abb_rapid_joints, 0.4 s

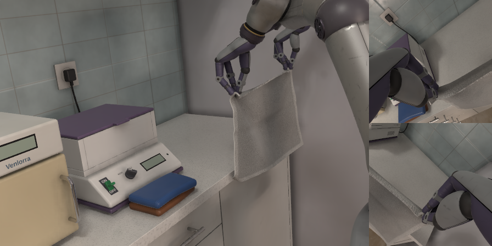R joints 26 -5 85 -1 57 -29, 357 -527 1133, 0 -1 -100, 100 -6 0, 0, tips 16 42 138, 23 58 139, 5 57 138, -12 53 134. L joints -61 40 74 -41 64 62, 437 -188 1129, -1 0 -100, -98 19 1, 0, tips 16 -46 136, 23 -59 139, 6 -61 137, -12 -53 133. Camera 104 892 1368, 40 -87 -27, -91 -39 -10
T_ROB_R: MoveAbsJ [26.1,-5.1,85.2,-1.1,57.4,-29.5], vmax, fine, tool0;
T_ROB_R: g_MoveTo 0.0;
T_ROB_R: Set_thumb [16.5,42.4,137.6];
T_ROB_R: Set_index [22.9,57.8,138.9];
T_ROB_R: Set_middle [5.5,57.2,137.9];
T_ROB_R: Set_ring [-11.9,52.6,134.0];
T_ROB_L: MoveAbsJ [-61.5,39.7,73.9,-41.3,63.8,62.2], vmax, fine, tool0;
T_ROB_L: g_MoveTo 0.0;
T_ROB_L: Set_thumb [16.2,-46.1,136.2];
T_ROB_L: Set_index [23.1,-59.1,139.3];
T_ROB_L: Set_middle [5.5,-60.7,136.9];
T_ROB_L: Set_ring [-12.0,-53.5,133.4];

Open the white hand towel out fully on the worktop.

T_ROB_R: Set_thumb [20.6,75.5,122.0];
T_ROB_R: Set_index [21.0,35.4,129.1];
T_ROB_R: Set_middle [5.5,47.5,132.8];
T_ROB_R: Set_ring [-11.4,52.6,134.0];
T_ROB_L: MoveAbsJ [-61.5,39.8,73.9,-41.3,63.9,62.1], vmax, fine, tool0;
T_ROB_L: Set_thumb [20.0,-73.3,123.3];
T_ROB_L: Set_index [21.1,-36.2,129.3];
T_ROB_L: Set_middle [5.5,-53.7,133.5];
T_ROB_L: Set_ring [-12.1,-54.3,133.5];
